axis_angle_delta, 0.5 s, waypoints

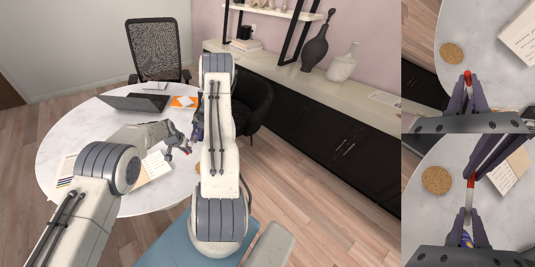R 646 -479 113, 16 30 -94, 87 41 28, 15. L 611 -400 119, 3 -44 -90, 88 43 -19, 16. Camera 216 -61 731, 49 -53 -69, -74 -67 0

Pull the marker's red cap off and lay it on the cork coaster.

right position: 0.6 -1.3 0.1; rotation: -0.92 -0.36 -0.15 2.7; gripper: 0.0
left position: -1.5 3.0 -0.2; rotation: 0.87 0.38 -0.31 1.6; gripper: 0.0
